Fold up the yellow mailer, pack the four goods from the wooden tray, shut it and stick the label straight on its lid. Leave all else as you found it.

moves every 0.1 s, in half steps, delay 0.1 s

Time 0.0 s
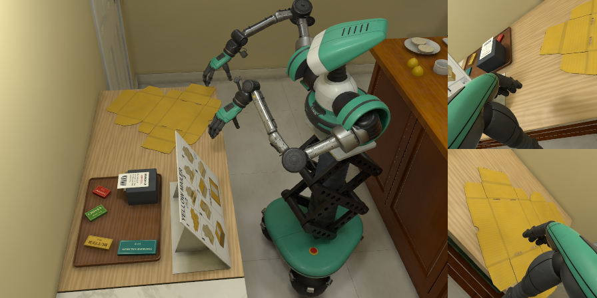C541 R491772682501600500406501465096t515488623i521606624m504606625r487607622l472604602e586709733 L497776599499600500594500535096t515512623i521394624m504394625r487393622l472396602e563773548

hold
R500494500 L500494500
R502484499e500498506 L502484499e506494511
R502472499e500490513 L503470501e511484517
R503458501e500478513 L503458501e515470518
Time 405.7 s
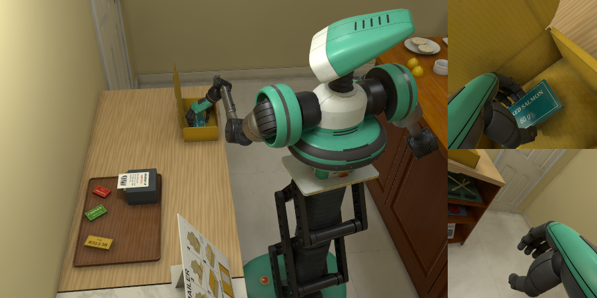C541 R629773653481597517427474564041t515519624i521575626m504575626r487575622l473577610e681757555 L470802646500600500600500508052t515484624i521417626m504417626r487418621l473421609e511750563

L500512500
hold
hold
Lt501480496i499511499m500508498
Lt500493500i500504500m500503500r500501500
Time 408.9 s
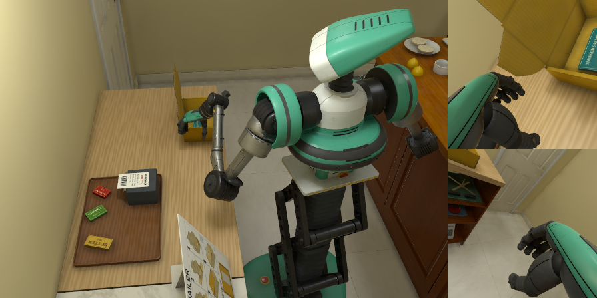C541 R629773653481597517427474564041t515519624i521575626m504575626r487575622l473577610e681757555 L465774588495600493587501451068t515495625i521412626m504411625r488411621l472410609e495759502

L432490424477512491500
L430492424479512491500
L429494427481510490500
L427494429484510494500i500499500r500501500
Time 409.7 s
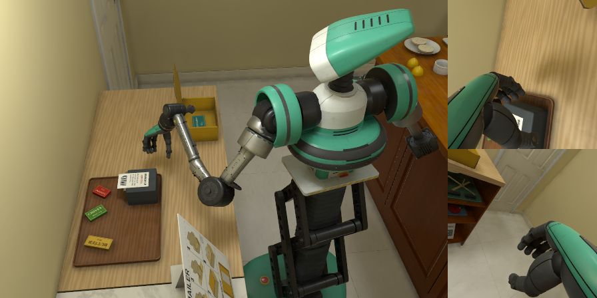C541 R629773653481597517427474564041t515519624i521575626m504575626r487575622l473577610e681757555 L435772557501596471576481438066t515493625i521413626m504412625r488412621l472410609e490750487

L417504438499512504500i500499500
L417504438501514504500
L418504440501514506500e492482483
L417506438501512506500
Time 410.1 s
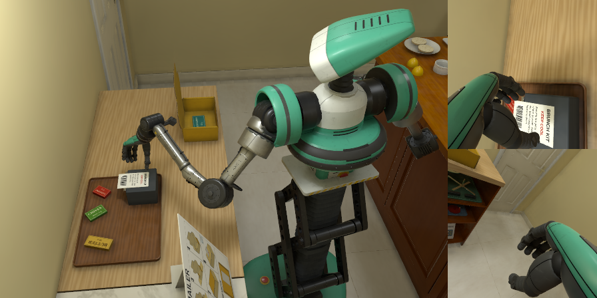C541 R629773653481597517427474564041t515519624i521575626m504575626r487575622l473577610e681757555 L417773543496596472570482431066t515493625i521412626m504413625r488412621l472410609e490748483

L421512439501510506500i500501500
L425522438502508508500
L432536438501506512500
L436546437502502516500
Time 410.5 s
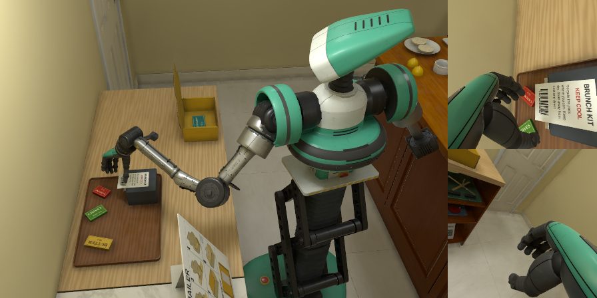C541 R629773653481597517427474564041t515519624i521575626m504575626r487575622l473577610e681757555 L400777530490596473565486426066t515493625i521413626m504413625r488412621l472410609e488745481

L438552439504500517500
L438554439504500517500
L438556439504500517500
L441552442504500516500
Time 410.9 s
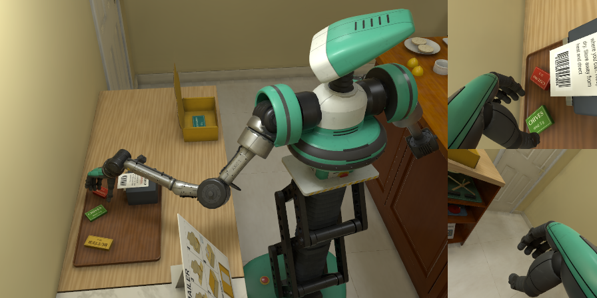C541 R629773653481597517427474564041t515519624i521575626m504575626r487575622l473577610e681757555 L386788517479595476566496425066t515494625i521413626m504413625r488412621l472410609e489746481

L462532464500500510500
hold
L500500502
hold
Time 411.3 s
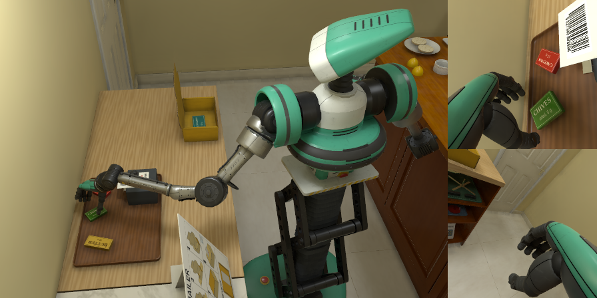C541 R629773653481597517427474564041t515519624i521575626m504575626r487575622l473577610e681757555 L379794510473593477566500425066t515494625i521413626m504413625r488412621l472410609e487745483

hold
hold
L500502502
hold
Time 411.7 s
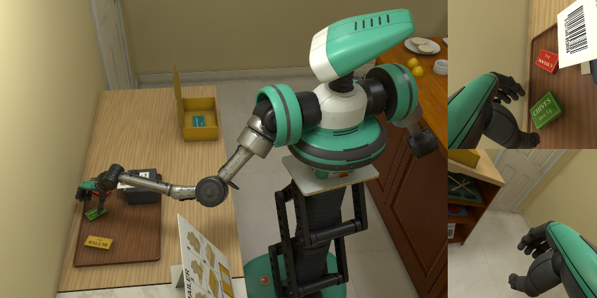C541 R629773653481597517427474564041t515519624i521575626m504575626r487575622l473577610e681757555 L379794510473593476566500425066t515494625i521413626m504413625r488412621l472410609e487745483

L499500502
hold
hold
hold
L500518500
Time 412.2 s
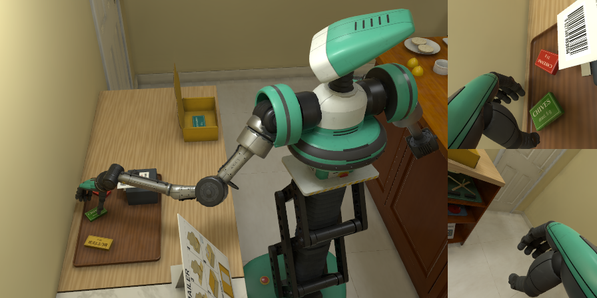C541 R629773653481597517427474564041t515519624i521575626m504575626r487575622l473577610e681757555 L379794511473593476566500425066t515494625i521413626m504413625r488412621l472410609e487745483

L500536498500498500500
L500538498
L500528500
L500524500
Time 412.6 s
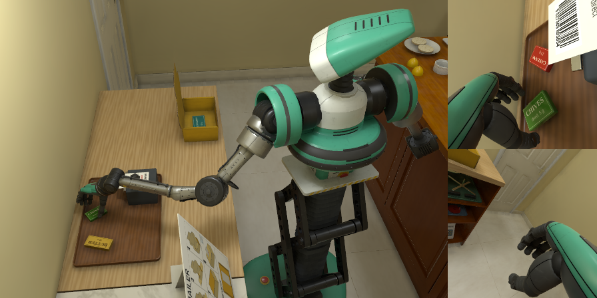C541 R629773653481597517427474564041t515519624i521575626m504575626r487575622l473577610e681757555 L379800511473593476567500425066t515494625i521413626m504413625r488412621l472410609e487746485

L500520500t500498500i500502500m500503500r500503500l500502500
L500514500t500497500i500501500m500501500l500503500
L500508502t500487500i500506500m500503500l500503500
Lt500499500i500501500m500501500
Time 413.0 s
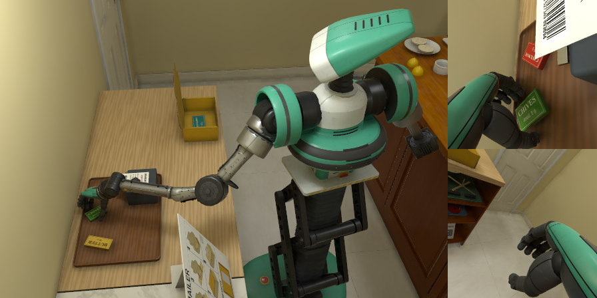C541 R629773653481597517427474564041t515519624i521575626m504575626r487575622l473577610e681757555 L379804511473593476567500425063t515492625i521414626m504415625r488414621l472412609e487747486

Lt500490499i500506500m500504500
L501500498t500500499i500502500m500503500r500503500l500503500
Lt500497500i500504500m500505500r500505500l500505500
Lt500497500i501505500m500505500r500505500l500505500
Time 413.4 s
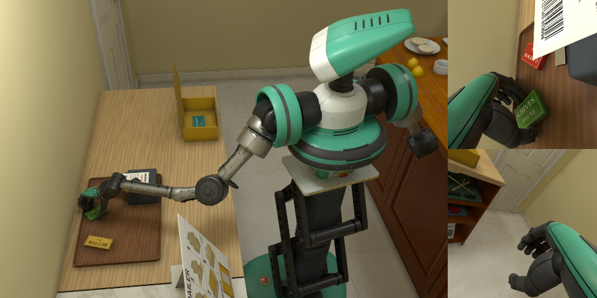C541 R629773653481597517427474564041t515519624i521575626m504575626r487575622l473577610e681757555 L379804511473593476567500425051t515483624i520418626m504418625r488415621l472414609e487747486

Lt500497500m500505500r500505500l500505500
Lt500497500i500505500m500505500r500505500l500505500
Lt500497500i500505500m500505500r500505500l500505500
Li500506500m500505500r500505500l500505500
